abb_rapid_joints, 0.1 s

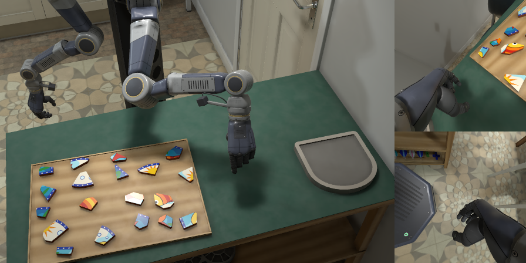R joints 87 -23 -22 79 -7 -56 -62, 171 -294 544, -56 0 -83, 83 0 -56, 32, tips 15 23 124, 21 70 125, 4 70 125, -12 70 122, -28 73 109. L joints 33 62 67 80 -24 -92 -67, 326 656 917, -4 -2 -100, -86 -52 5, 29, tips 15 -16 124, 15 -77 125, 6 -44 75, -10 -40 66, -22 -39 60. Torso joints 571. Base. Camera 1119 1003 1984, -58 -34 -74, -49 87 -2
T_ROB_R: MoveAbsJ [86.7,-22.8,-22.5,78.7,-7.2,-56.4,-61.8], vmax, fine, tool0;
T_ROB_R: g_MoveTo 31.5;
T_ROB_R: Set_thumb [15.0,23.3,124.2];
T_ROB_R: Set_index [20.9,69.9,125.5];
T_ROB_R: Set_middle [4.1,69.7,125.4];
T_ROB_R: Set_ring [-12.4,70.1,121.8];
T_ROB_R: Set_little [-27.6,72.6,109.4];
T_ROB_L: MoveAbsJ [33.1,61.5,66.7,80.1,-24.4,-92.2,-66.8], vmax, fine, tool0;
T_ROB_L: g_MoveTo 29.2;
T_ROB_L: Set_thumb [15.1,-16.4,124.3];
T_ROB_L: Set_index [15.2,-77.5,125.3];
T_ROB_L: Set_middle [5.9,-43.7,74.5];
T_ROB_L: Set_ring [-9.9,-40.2,66.2];
T_ROB_L: Set_little [-21.7,-39.1,59.7];
Set_torso [571.2];
Set_base [0.0,0.0,0.0];

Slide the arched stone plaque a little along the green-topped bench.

T_ROB_R: MoveAbsJ [86.6,-22.8,-22.5,78.8,-7.2,-56.5,-61.8], vmax, fine, tool0;
T_ROB_R: Set_thumb [15.0,22.7,124.4];
T_ROB_R: Set_index [20.9,70.0,125.5];
T_ROB_R: Set_ring [-12.5,70.0,121.8];
T_ROB_R: Set_little [-27.5,72.5,109.4];
T_ROB_L: MoveAbsJ [42.3,62.5,66.5,73.3,-23.2,-88.9,-68.0], vmax, fine, tool0;
T_ROB_L: g_MoveTo 29.3;
T_ROB_L: Set_thumb [15.3,-16.1,124.3];
T_ROB_L: Set_index [15.2,-77.6,125.3];
T_ROB_L: Set_middle [6.4,-43.8,74.4];
T_ROB_L: Set_ring [-10.0,-40.2,66.7];
T_ROB_L: Set_little [-21.3,-38.4,59.7];
Set_base [-0.1,-0.1,0.0];
